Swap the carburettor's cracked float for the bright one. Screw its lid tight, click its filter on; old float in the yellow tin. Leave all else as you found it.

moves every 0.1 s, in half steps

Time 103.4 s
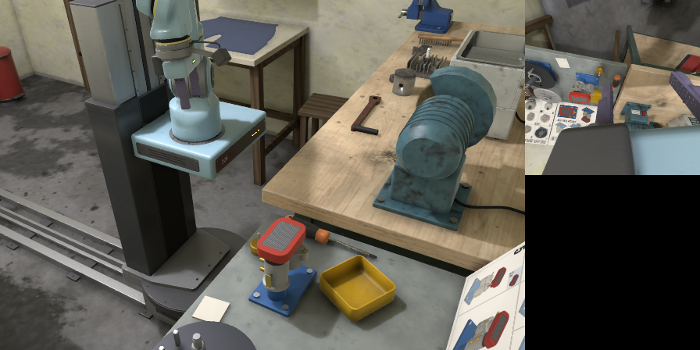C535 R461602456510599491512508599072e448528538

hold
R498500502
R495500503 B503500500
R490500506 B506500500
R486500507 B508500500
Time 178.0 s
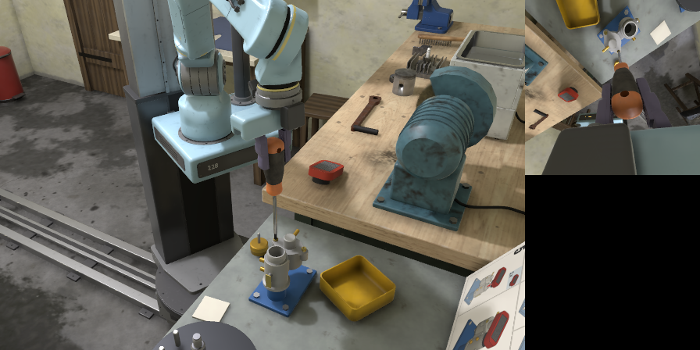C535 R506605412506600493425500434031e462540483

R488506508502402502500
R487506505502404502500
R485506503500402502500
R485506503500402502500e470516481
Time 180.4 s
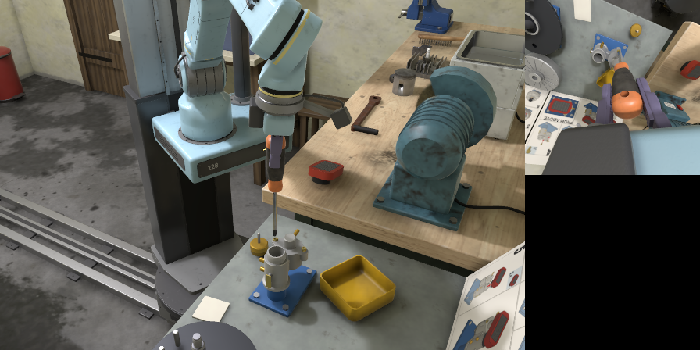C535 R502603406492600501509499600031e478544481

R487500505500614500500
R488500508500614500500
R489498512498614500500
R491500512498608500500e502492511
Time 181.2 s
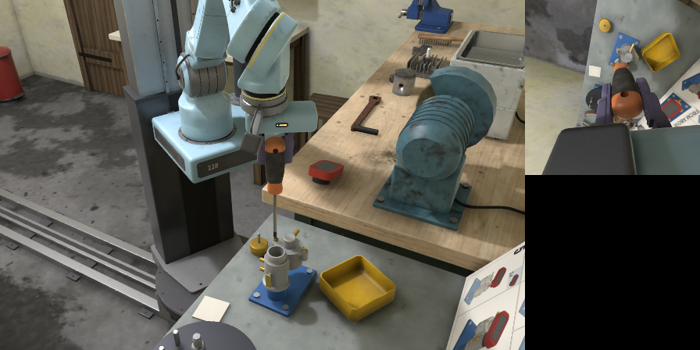C535 R499604409500600508600499503031e482543484

R501514494500462500500
R503506488500416500500
R506506483502394502500
R510506484500386500500
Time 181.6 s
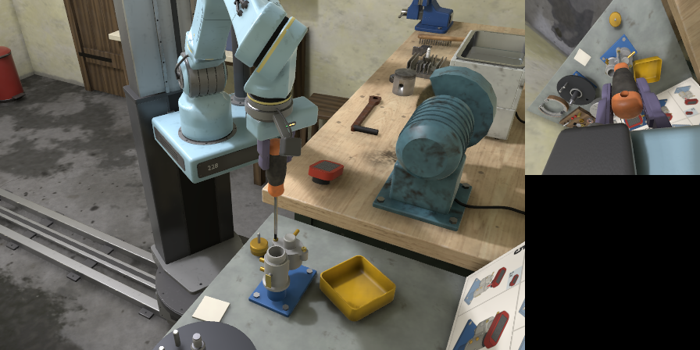C535 R500604407495600507580500561031e481545482

R511506488500386500500
R512506491500384500500e483502492
R516508493500382498500e480498496
R515506497500384498500e482494500
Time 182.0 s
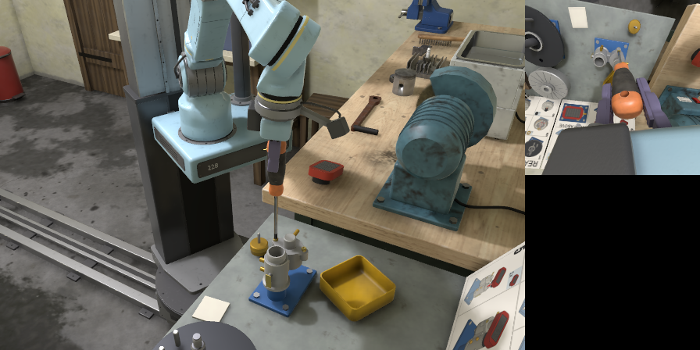C535 R503604406492600500504500600031e478545480

R516506502502384500500e483492502
R515508505502382500500e479492503
R512506509502384500500
R512506511502382500500
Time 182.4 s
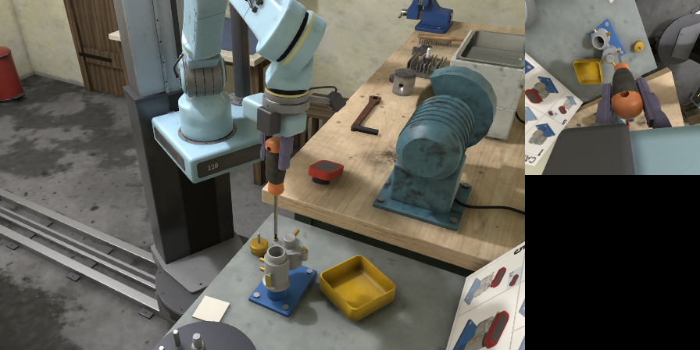C535 R506604407494600493426500568031e474542482

R508506512502384500500
R505506513502384500500
R501506515502388500500
R499506514502392502500e464498496
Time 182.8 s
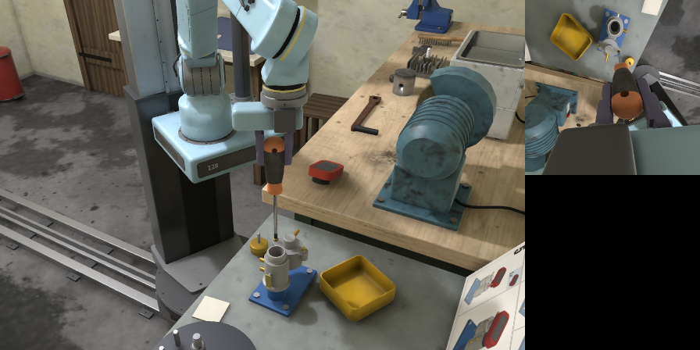C535 R507604410501600491401500489031e468540484

R497506514502394502500e463500494
R491506510502396502500
R490506510502396502500
R488506508502400502500
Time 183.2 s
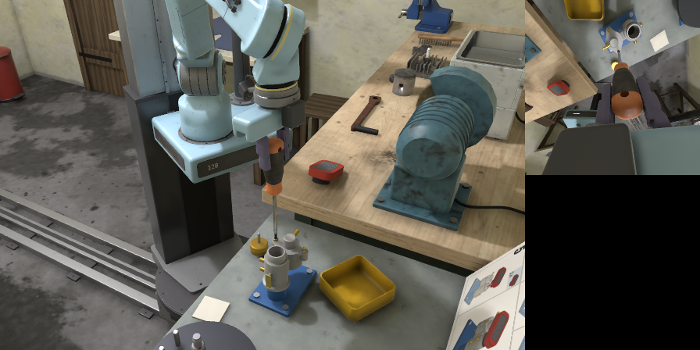C535 R506604412507600494437500423031e460540483

R486506507502400502500
R485506505500402502500
R485506501500404502500e471516481
R486506499500416502500e476518480
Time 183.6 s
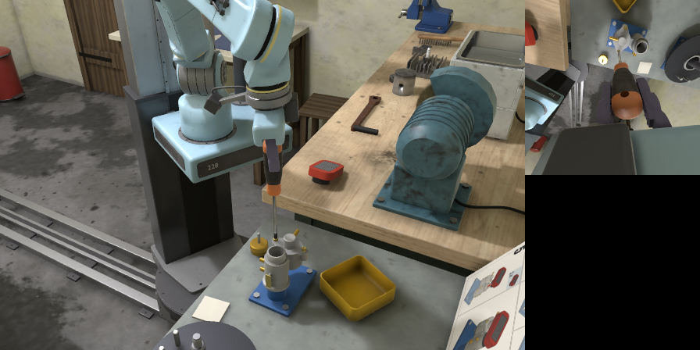C535 R503604413508600499496499400031e454542480

R490506498500454502500e486510489
R496506499500486502500
hold
hold
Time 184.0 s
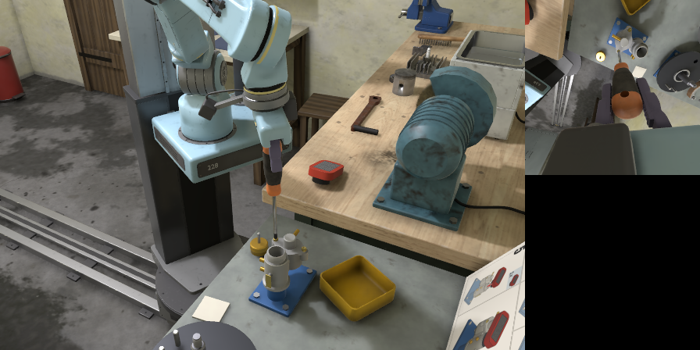C535 R503604413509600501516499401031e452543479

R500496500500504502500
R504486499500512500500
R509484498500544500500
R511492498500578500500
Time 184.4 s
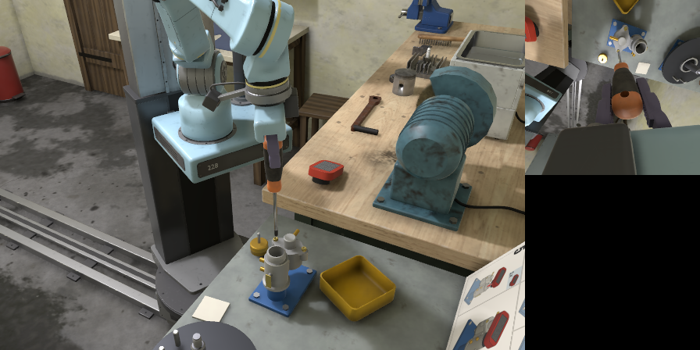C535 R504602413509600499492500400031e454542480

R513500497500594500500
R512500494500598500500
R510500492500598500500
R509498490500598500500
